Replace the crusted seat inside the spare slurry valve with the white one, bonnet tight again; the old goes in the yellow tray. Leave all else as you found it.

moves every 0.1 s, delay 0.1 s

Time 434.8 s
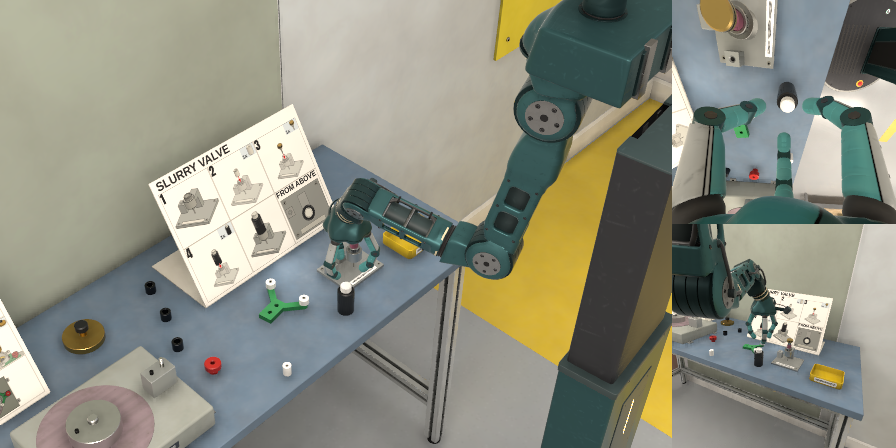C540 R513834625499600500538501407050t500467652i529517652m471517653e579785579

R508495554500519499500t500504500i496498500m504498500
R508499552501518499500i497498499m504498499
R506507540501514500500i499499500m501499500
R504516525501509500500t500502499i497498499m504498499
R502521511501505500500t500506498i492495497m509495497
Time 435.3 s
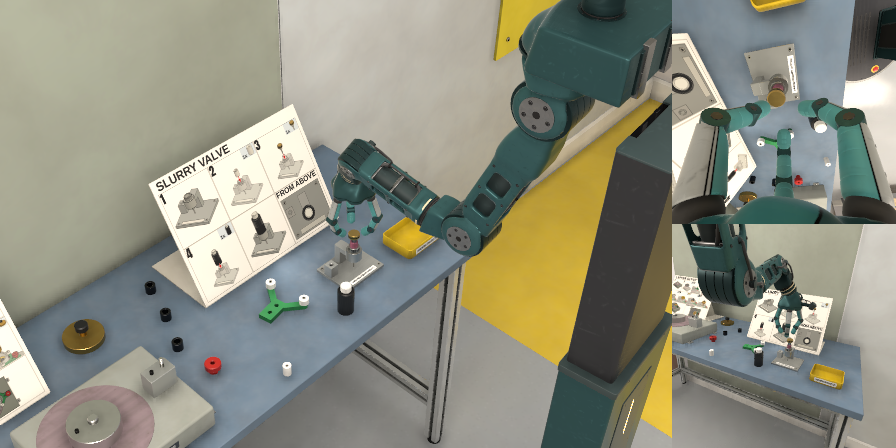C540 R517832649500600499509500400038t500473652i524514652m477513652e570781591

R500520503t500500501i500500501m499500501
R500513500m496502501
hold
hold
Rt500503500i497499500m502499500
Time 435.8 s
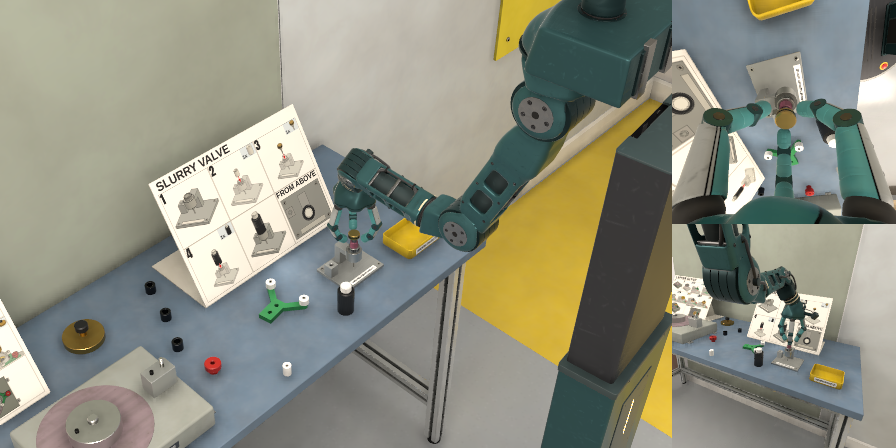C540 R517839652500600500505500400036t500473653i523513653m477513652e569781592

Rt500506500i495497500m504498500
Rt500506500
Rt500506500i495497500m504498500
Rt500506500i495497500m504498500
Rt500506500i495497500m504498500
